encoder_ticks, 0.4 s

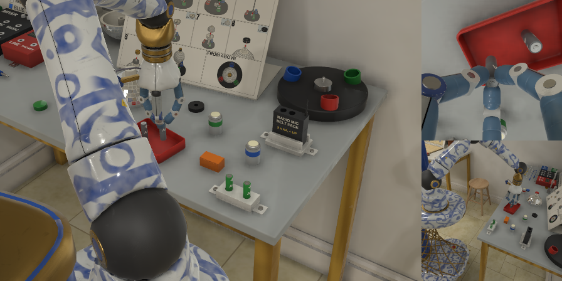R joints -52 46 -44 91 37 59 -20, 527 198 862, -1 1 -100, 96 29 -1, 9, tips 0 -12 146, 10 6 146, -12 7 146. Torso joints 484. Base. Camera -333 -242 1507, 75 29 -59, 35 -94 -1
1453,2571,1543,3086,2467,2717,1815,9,0,-12,146,10,6,146,-12,7,146,484,0,0,2048

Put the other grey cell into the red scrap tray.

1459,2581,1552,3088,2473,2705,1810,0,0,-3,141,0,0,139,0,1,139,484,0,0,2048
